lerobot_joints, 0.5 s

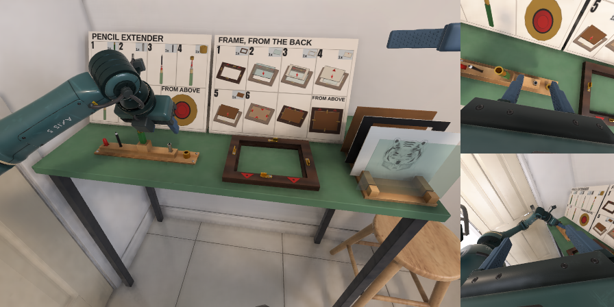R joints 53 32 4 110 -66 84 -7, 402 -157 342, 10 99 -7, 98 -11 -18, 110. L joints 70 49 -55 107 -125 89 48, 563 245 102, 58 1 -81, 1 -100 0, 53. Torso joints 247. Base. Camera 115 12 388, 78 11 -61, 14 -99 0
{"right_j1.pos": 52.7, "right_j2.pos": 31.7, "right_j3.pos": 3.6, "right_j4.pos": 110.2, "right_j5.pos": -65.8, "right_j6.pos": 84.5, "right_j7.pos": -6.7, "right_grip.pos": 100, "left_j1.pos": 70.1, "left_j2.pos": 49.1, "left_j3.pos": -54.9, "left_j4.pos": 106.9, "left_j5.pos": -125.1, "left_j6.pos": 89.0, "left_j7.pos": 47.8, "left_grip.pos": 49, "t1.pos": 247.1, "forward.pos": 0.0, "left.pos": 0.0, "turn_left.pos": 0.0}

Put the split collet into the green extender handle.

{"right_j1.pos": 52.6, "right_j2.pos": 31.7, "right_j3.pos": 3.6, "right_j4.pos": 110.2, "right_j5.pos": -65.8, "right_j6.pos": 84.5, "right_j7.pos": -6.7, "right_grip.pos": 100, "left_j1.pos": 65.0, "left_j2.pos": 49.0, "left_j3.pos": -57.3, "left_j4.pos": 105.6, "left_j5.pos": -130.0, "left_j6.pos": 82.8, "left_j7.pos": 47.8, "left_grip.pos": 21, "t1.pos": 247.1, "forward.pos": 0.0, "left.pos": 0.0, "turn_left.pos": 0.0}
